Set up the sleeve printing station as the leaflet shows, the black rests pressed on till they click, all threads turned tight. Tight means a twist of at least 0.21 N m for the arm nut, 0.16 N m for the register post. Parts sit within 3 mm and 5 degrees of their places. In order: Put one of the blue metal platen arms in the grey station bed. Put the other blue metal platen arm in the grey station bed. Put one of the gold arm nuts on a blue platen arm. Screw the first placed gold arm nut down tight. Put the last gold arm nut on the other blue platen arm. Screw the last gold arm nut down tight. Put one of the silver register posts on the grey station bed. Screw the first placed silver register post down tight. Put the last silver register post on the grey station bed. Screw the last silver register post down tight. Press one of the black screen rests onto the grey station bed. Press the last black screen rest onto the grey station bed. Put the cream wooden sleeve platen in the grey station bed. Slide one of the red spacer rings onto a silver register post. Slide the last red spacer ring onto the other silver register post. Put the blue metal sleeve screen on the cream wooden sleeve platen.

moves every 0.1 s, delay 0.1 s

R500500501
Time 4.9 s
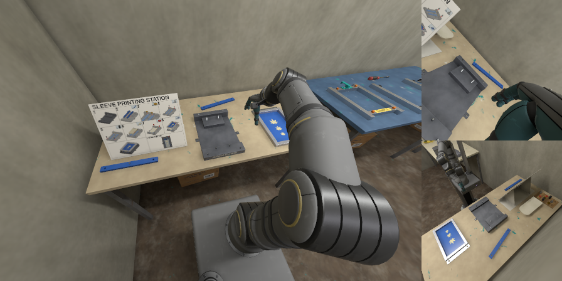C550 R540596362500600500478500598080t513490603i518589604m503590605e532548260

R500497501
R500491501e500491500
R501482500e500482500
R501474500e500475500
R501470501e500474500
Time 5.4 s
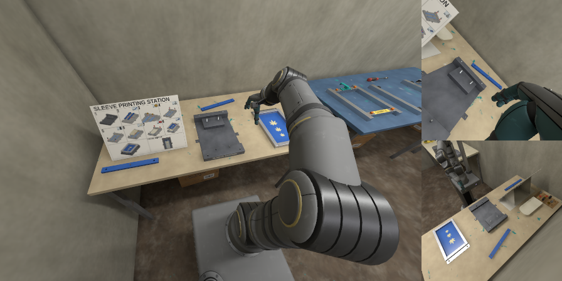C550 R540595362500600500478500598080t513490603i518589604m503590605e532549260

R500471501e500475500
R500474501e500475500
R500479501e500475500
R500486501e500480500
hold
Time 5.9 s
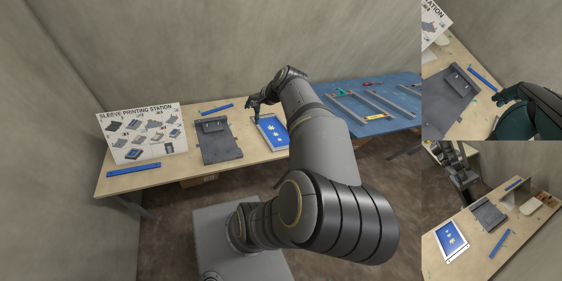C550 R540595362500600500478500598080t513490603i518589604m503590605e532549260

hold
hold
hold
hold
B504499500
B513495500
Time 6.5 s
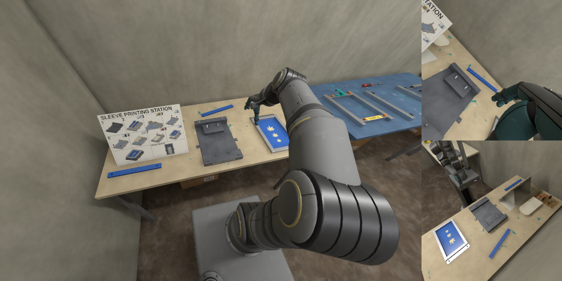C550 R540595362500600500478500598080t513490603i518589604m503590605e532548261

B526490500
B538486500
B547483501
B554480501
B557479501
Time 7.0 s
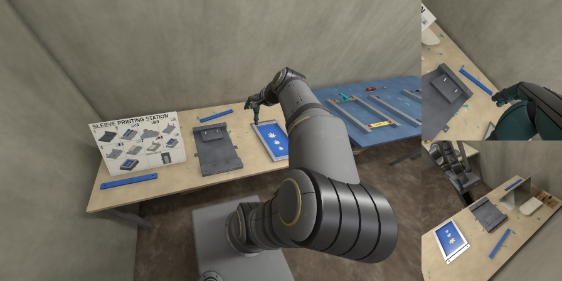C550 R540595362500600500478500598080t513490603i518589604m503590605e532548261

B557479500
B554480500
B548482500
B539485501
B528490501
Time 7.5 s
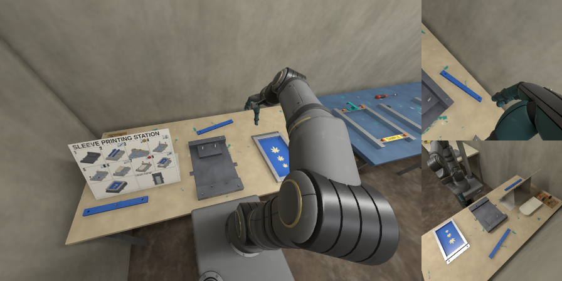C550 R540596362500600500478500598080t513490603i518589604m503590605e532548260

B515495500
hold
hold
hold
hold
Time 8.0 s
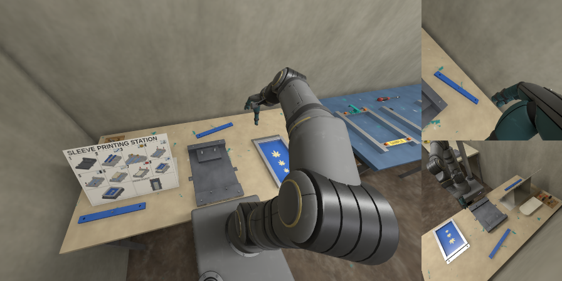C550 R540595362500600500478500598080t513490603i518589604m503590605e532548261

hold
R500500502
R500501505
R499502512500499499500
R497504520500499498500
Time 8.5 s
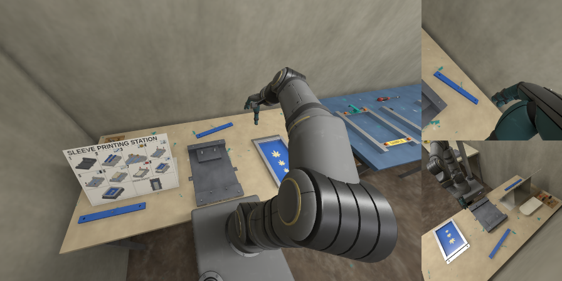C550 R539596363500600500478500597080t513490603i518589604m503590605e532548262

R494507529500498497500
R492511538500497497500
R489516546500496497500
R486522552500495497500
R482529556500495497500
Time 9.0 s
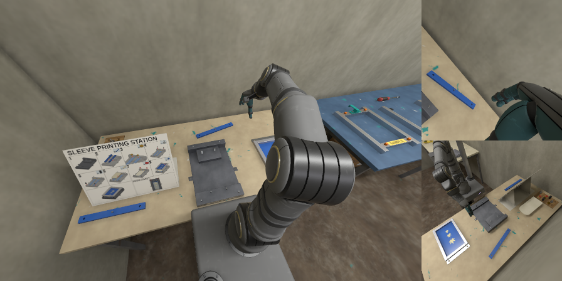C550 R536601380505600499473502596080t513490603i518589604m503590605e531548279

R479536559501494497500
R475544560501494498500
R473551558501493499500
R470558555501493500500
R470563550501494502500
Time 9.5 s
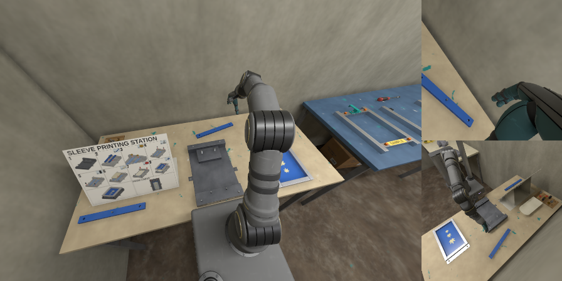C550 R526619404508600500465503593080t513490603i518589604m503590605e528556301

R469567544501495502500
R471567536500496503500
R473566529500496503500
R476562523501497504500
R480556517501498504500
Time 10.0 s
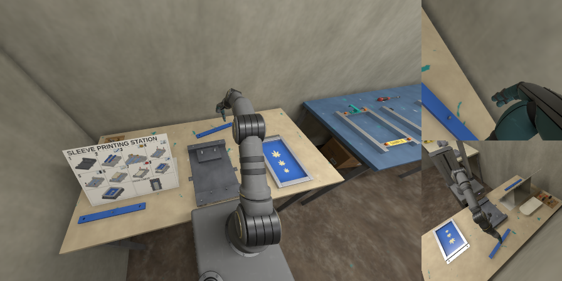C550 R513648421505600499458503591080t513490603i518589604m503590605e526577322

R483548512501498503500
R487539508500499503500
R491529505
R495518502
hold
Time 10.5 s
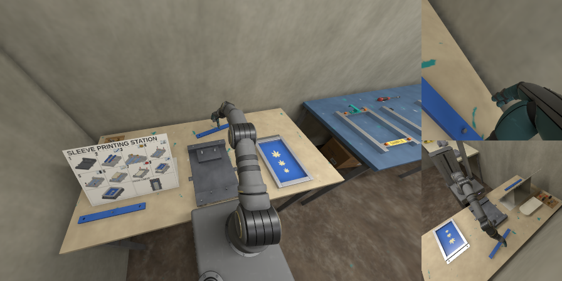C550 R506668426501600499456501590080t513490603i518589604m503590605e525593330

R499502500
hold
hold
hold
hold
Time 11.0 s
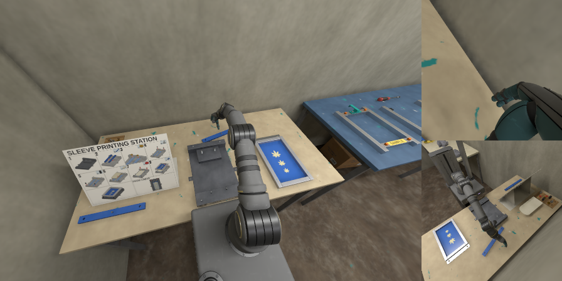C550 R506669426500600500456500590080t513490603i518589604m503590605e525594331

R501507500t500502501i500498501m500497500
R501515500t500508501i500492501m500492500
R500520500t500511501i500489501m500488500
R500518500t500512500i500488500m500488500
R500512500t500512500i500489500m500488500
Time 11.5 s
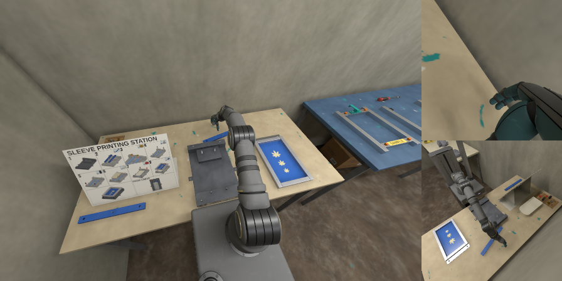C550 R506674426500600500456500590069t513498605i518580606m503580605e525597331

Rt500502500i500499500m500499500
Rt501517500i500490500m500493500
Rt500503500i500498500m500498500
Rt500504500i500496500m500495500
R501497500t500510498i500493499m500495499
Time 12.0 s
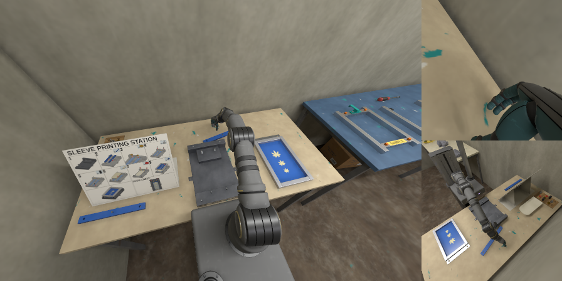C550 R506676426500600500456500590046t513512605i518569606m503571605e525599332

R501488500t500499500i500499500m500498500
R503479498m500499500
R511476490500499501500
R522480481
R530488473
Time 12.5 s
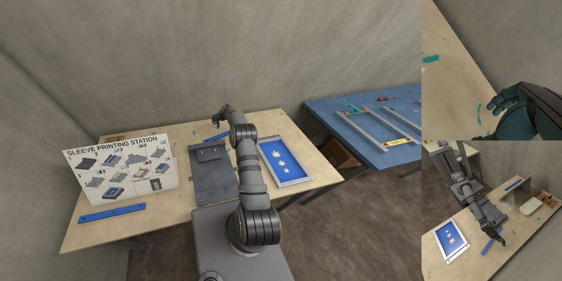C550 R508670424500600500455500590045t513511605i518568606m504569605e526594331

R532496470500499500500
R525507475
R516517483
R508523491499499500500
R503522497
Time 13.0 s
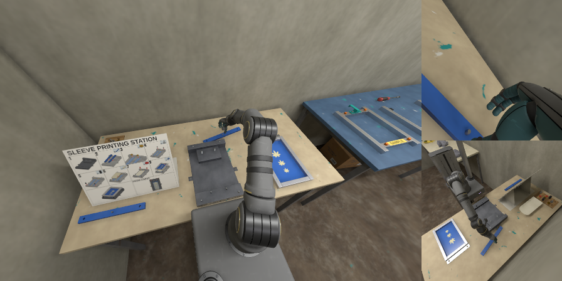C550 R519673413500600500454500589045t513510605i518568606m504569605e537583326

R501514500
R500506500
hold
hold
hold
R500500500
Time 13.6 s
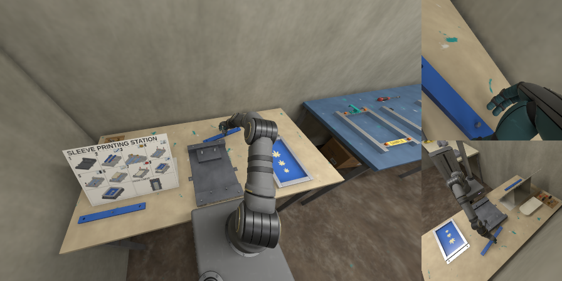C550 R519676413500600500454500589045t513510605i518568606m504569605e538585327

R499500500
R498501499500501500500
R498502499
R499503499
R500504500
R500505500
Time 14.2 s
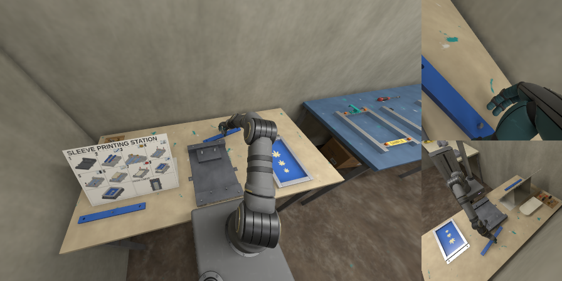C550 R519677413500600500455500589045t513510605i518568606m504569605e538585327

R500506500
R500506500
R501507500
R501506500
R501506500
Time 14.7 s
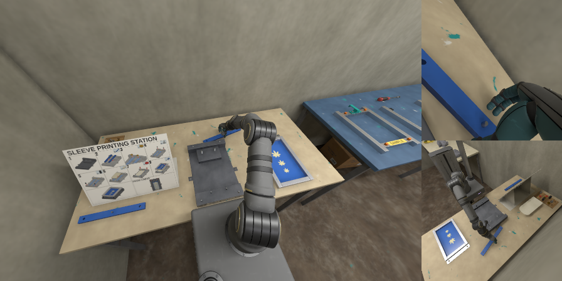C550 R519680413500600500455500589045t513510605i518568606m504569605e538587328

R500506500
R500507500
R500507500
R501506500
R500500500
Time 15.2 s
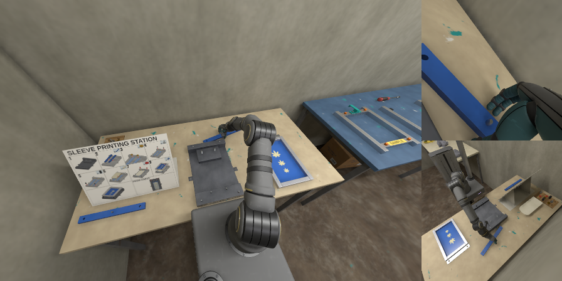C550 R518682413500600500455500589045t513510605i518568606m504568605e539589329

hold
hold
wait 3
Rt500505500i500495500m500495500
R500501500
Rm500495500
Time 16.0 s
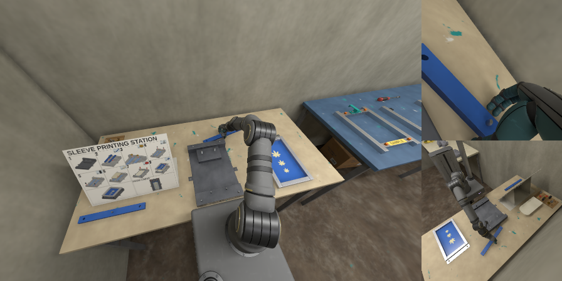C550 R518682413500600500455500589040t513513605i518566606m504565605e538589328

Rt500505500i500494500m500495500
Ri500494500m500495500
Rt500505500i500494500m500495500
Rt500505500i500493500m500495500
Rt500505500i500493500m500495500
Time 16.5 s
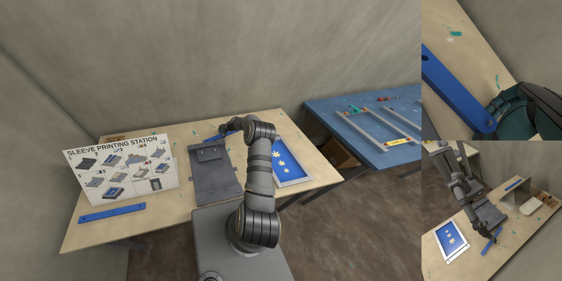C550 R518682413500600500455500589030t513517605i518561606m504559605e538589329

Rt500506500i500493500m499500500
Rt500501500m500501500
Rt500509498i500493498m500497499
R501500499t501517495i499488496m501494498
R501488499t502523492i499484494m500492497
R501473498500499500500t502522493
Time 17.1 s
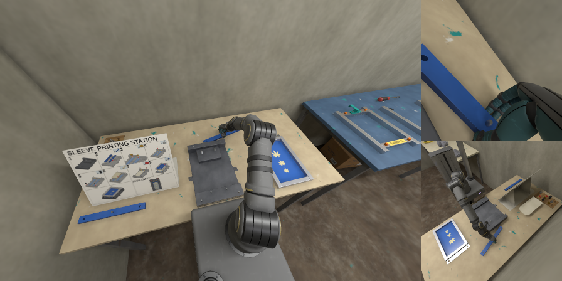C550 R518682413500600500455500589025t513519605i517557606m504557605e539588328

R498456494501497500500m500492498
R495448486500493500500
R489458471500485500500
R484474457500477500500
R480488448500472500500
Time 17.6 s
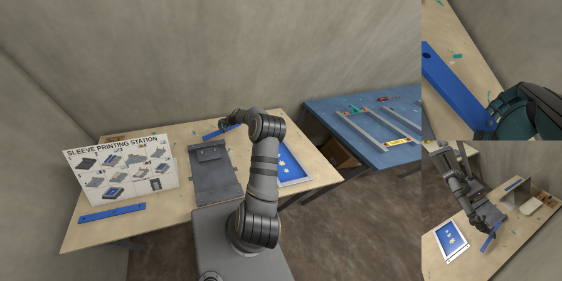C550 R516665406500600500444499583024t513519605i517556606m503557606e539577322

R479495445500470500500
R478498444499470500500
R478499444499470500500
R477499443499470500500
R478499443499470500500
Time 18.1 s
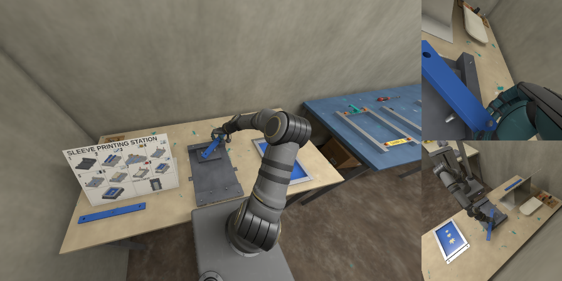C550 R506663382500600500414500550024t513519605i517556606m503557606e547568313

R478499444500470500500
R478500444500470500500e498490489
R478499445499471500500
R479499448499472500500
R482499453499474500500
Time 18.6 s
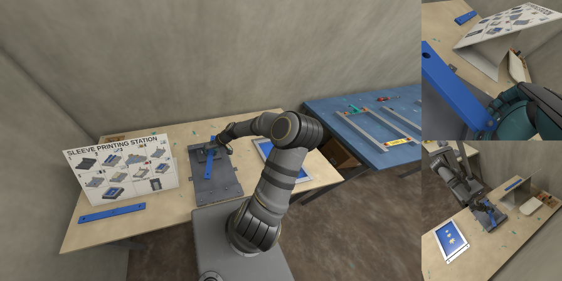C550 R496663357501600501400501507024t513519605i517556606m503557606e548563307

R485500460499478500500
R488505469499484501500
R492510480500489500500
R496509489500494500500
hold
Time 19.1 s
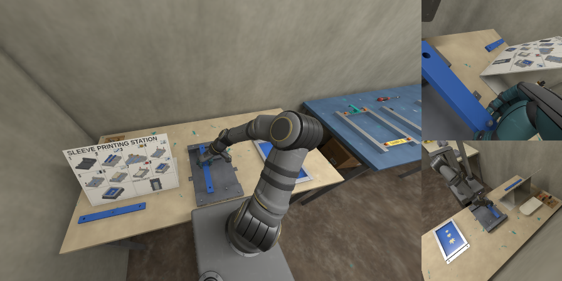C550 R491666342500600501402501479024t513519605i517556606m503557606e547562306

hold
hold
R502498500501499501500
R503499500503498501500
R503503499503498501500
R501508499
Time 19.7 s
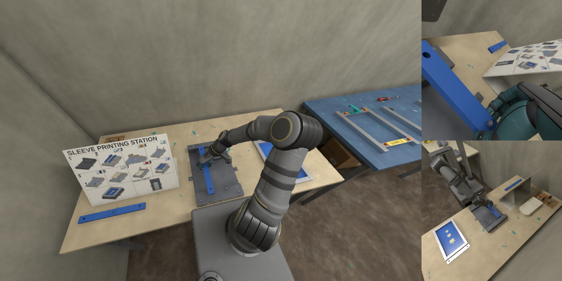C550 R491666341500600502403500477024t513519605i517556606m503557606e547562306

R500510500
R500510500t501522494m500492497
R501506500
hold
hold
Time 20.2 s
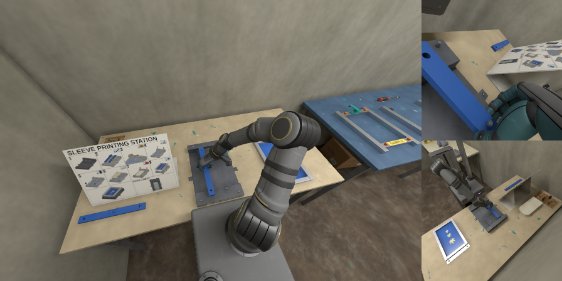C550 R491670341499600503403500476024t513519605i517556605m503557605e548565308

hold
R500501500
R499504500
R499508500
R500510500
R501508500
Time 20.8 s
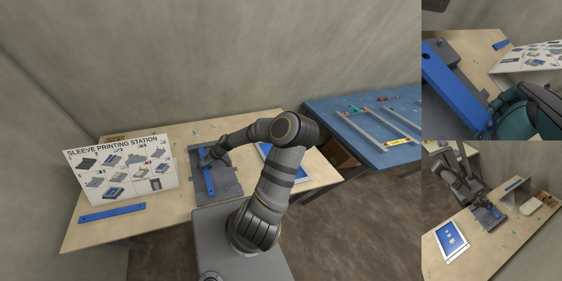C550 R491672341499600503403500476024t513519605i517556605m503556605e549566310

R500505500
R500502500
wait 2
Rt500517496i500489497m501495498
Rt500506499i500496499m500498499
Rt500499500i500501500m500501500
Rt500499500i500501500m500501500
Rt500498500i500502500m500502500
Rt500498500i500502500m500502500
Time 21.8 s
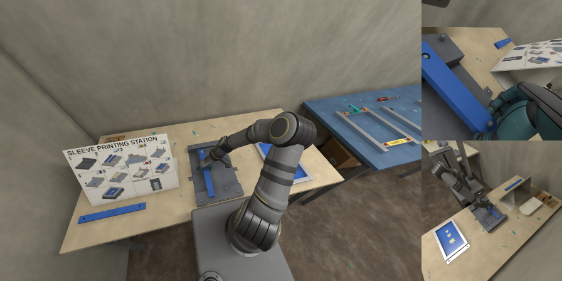C550 R491675341499600503403500476029t513516605i517558606m503558605e549568311

Rt500495500i500506500m500506500
R500500501t500492500i500510500m500510500
Rt500494500
hold
R501500500
Rt500500499
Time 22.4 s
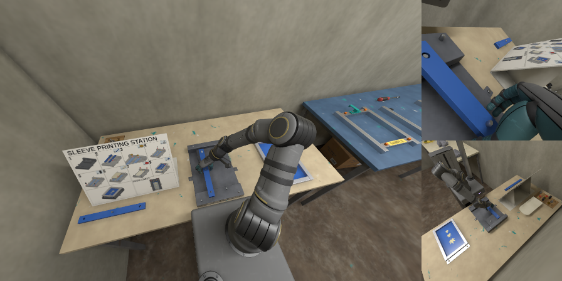C550 R491675341499600503403500476046t513509605i517568606m503568605e549568311

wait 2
R500498500
R498487500500501500500
R494474498500503500500
R480464491500508500500
R464463483500515500500
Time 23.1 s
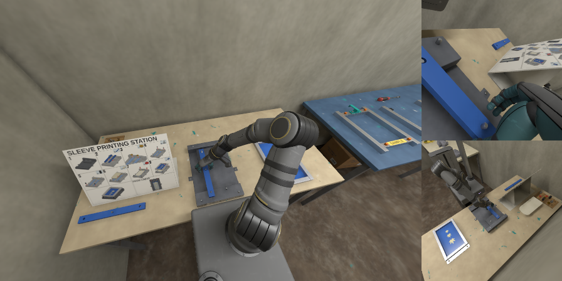C550 R489669340499600503402500478046t513510604i517568606m503569605e547562306

R450465477499521500500
R443469473499525500500
R439473472499526500500
R440477472499526501500
R451484477500521501500
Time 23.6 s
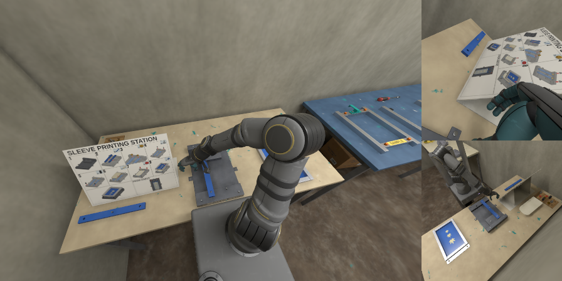C550 R466655329502600503401501513046t513510604i517568606m503569605e533551291

R464490483500515501500
R473493488500511501500
R476494490499510501500
R476495490499510500500
R477496490500510500500
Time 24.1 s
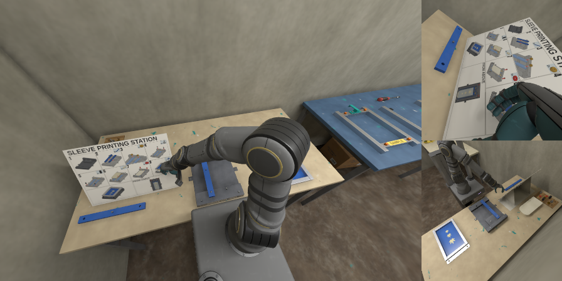C550 R451651322501600502406501535046t513510604i517568606m503569605e522550283

R478496490500509501500
R481497491500508501500
R482498492500508501500
R482499491500508500500
R482499491500508500500
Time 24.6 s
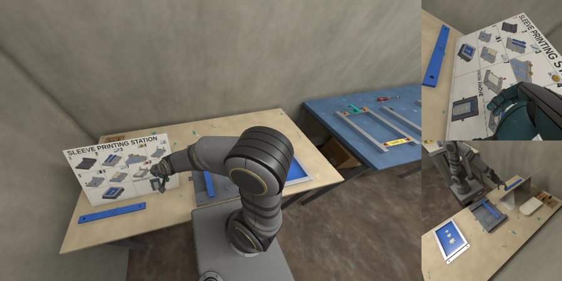C550 R442649318501600501411500546046t513510604i517568606m503569605e516550278

R483499492500508500500e484503486
R480500492500509500500
R469503487500514500500
R457505481500518501500e459517466
R446509475500522501500e452527459
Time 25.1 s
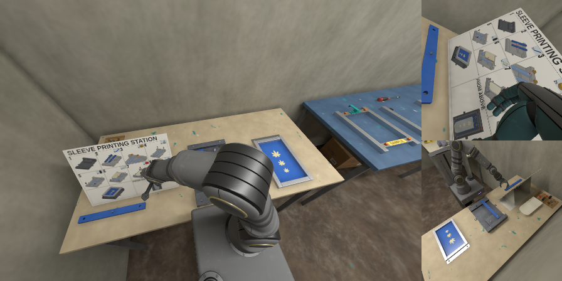C550 R430650313502600500421501561046t513510604i517568606m503569605e502553267

R440513473500525501500e448537459
R438519472500527501500e447547462
R438523471500527502500e449555469
R442526472500525502500e454559479
R447527474500523501500
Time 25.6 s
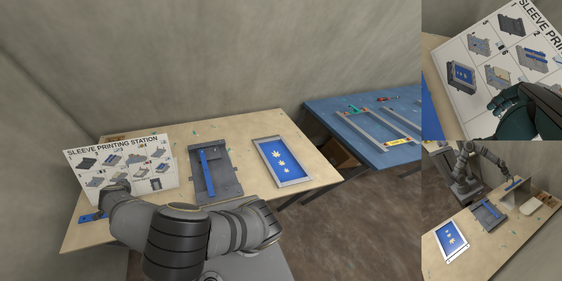C550 R406656302502600500447501585046t513510604i517568606m503569605e484569255

R454526478500520501500
R460523482500517501500
R471522486500512501500
R482522490500508501500
R491517495
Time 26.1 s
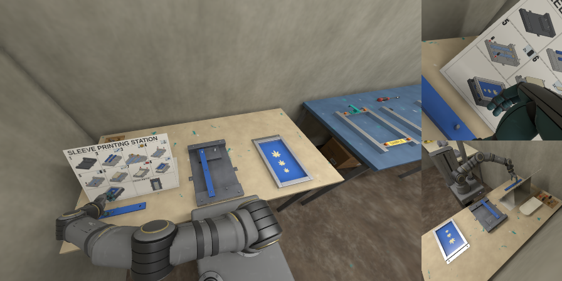C550 R386668293501600500475500597046t513510604i517568606m503569605e468596254

hold
R499502500499500501500
hold
hold
hold
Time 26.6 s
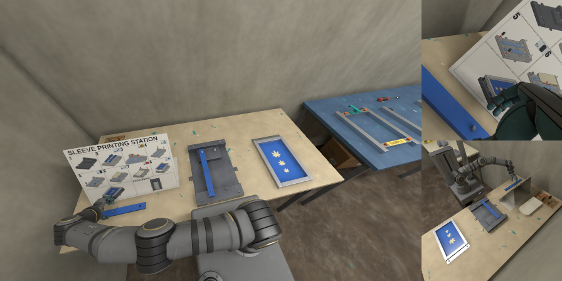C550 R383673291500600500479500598046t513510604i517568606m503569605e466603256

hold
hold
R501498502
hold
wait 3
R501502500
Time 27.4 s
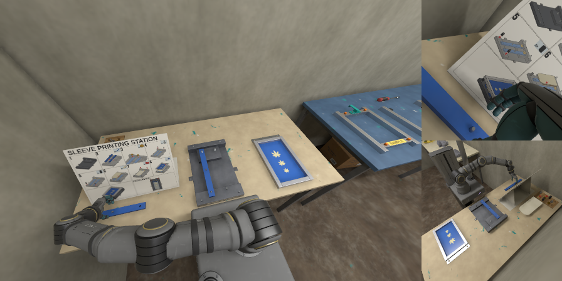C550 R383672291500600500478500598046t513510604i517568606m503569605e466603256

R501505499
R501511499
R501516500
R501519501
R501520501
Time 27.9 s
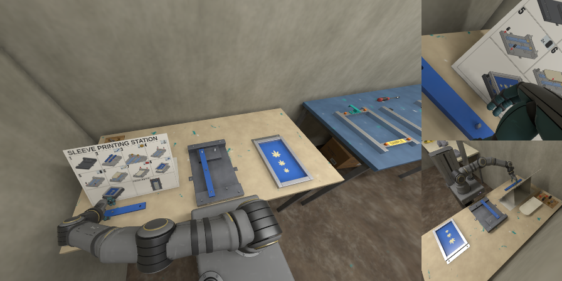C550 R383678291500600500478500598046t513510604i517568606m503569605e466606257

R501515501
R501510501
hold
hold
R501500500m501500500
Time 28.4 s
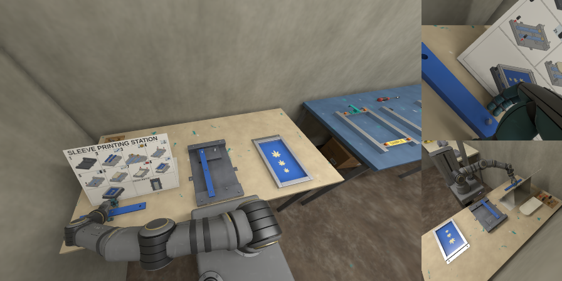C550 R383682291500600500479500598046t513510604i517569606m503569605e465609257

hold
Ri501500500
R501500501500500500500t500503501i501497500m500497500
Rt500506501i500495500m500495500
Rt500505500
Rt500505500i500495500m500495500
Rt500504500i500494500m500495500
Rt500504500m500495500
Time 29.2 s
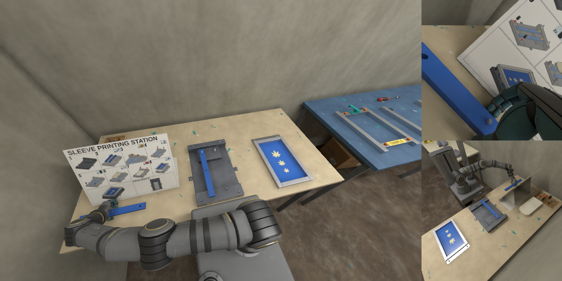C550 R383682291500600500479500598036t513515605i518565606m504563605e465609257

R501500500t500504500i500494500m500495500
Rt500505500i500493500m500495500
Rt500505500i500493500m500495500
R501500500500500500500t500500499i500493500m500500499
Rt500505499i500495499m500498499
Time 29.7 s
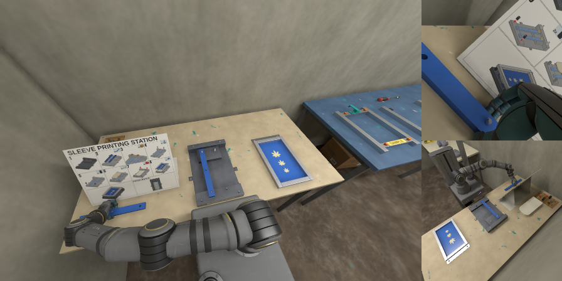C550 R383682291500600500479500598027t513518605i518559606m504558606e465609257

Rt501513497i500491497m500495498
Rt502521494i499487495m500493498
Rt502523493i499486495m500493497
Rm500493498
Rt502521494
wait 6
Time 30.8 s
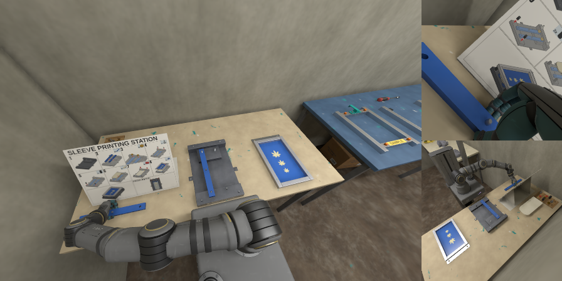C550 R383682291500600500479500598024t513520604i517557605m503557605e466609257

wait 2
R501498501
R502486502
R505471503500501500500
R512454506500504500500
R521444509500507500500
R527440512500509500500
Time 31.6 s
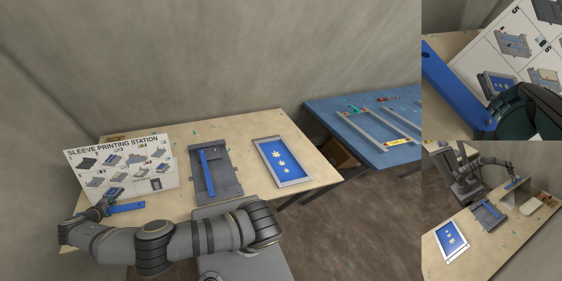C550 R387669292500600500483500598024t513520604i517557605m503557605e468597254

R530439513500510500500
R531440514500511500500
R532440514500511500500
R532440514500511500500
R532440514500511500500
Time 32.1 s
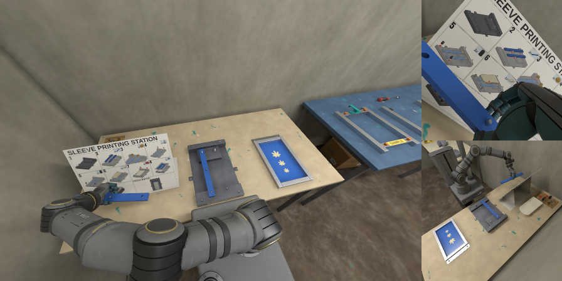C550 R400643298499600500498500600024t513520604i517557605m503557605e478577252

R532441514500511499500
R533442516500512499500
R536443516500512499500e522477503
R536447516500512500500
R526464512500509500500
